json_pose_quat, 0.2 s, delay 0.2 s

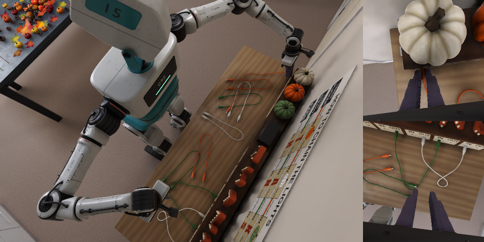R 369 -371 232, 6 0 -100, 0 -100 0, 26. L 570 536 40, 28 -1 -96, -5 -100 0, 12. Base. Camera 482 -268 1123, -24 23 -94, 84 53 -9
{"right": {"position": [0.369, -0.371, 0.232], "rotation": [0.001, -1.000, 0.001, -0.032], "gripper": 0.026}, "left": {"position": [0.570, 0.536, 0.040], "rotation": [0.003, 0.989, -0.023, 0.144], "gripper": 0.012}, "base": [0.000, 0.000, 0.000]}

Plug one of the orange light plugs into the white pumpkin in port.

{"right": {"position": [0.368, -0.371, 0.232]}, "left": {"rotation": [0.004, 0.990, -0.023, 0.141], "gripper": 0.026}, "base": [0.000, 0.000, 0.001]}
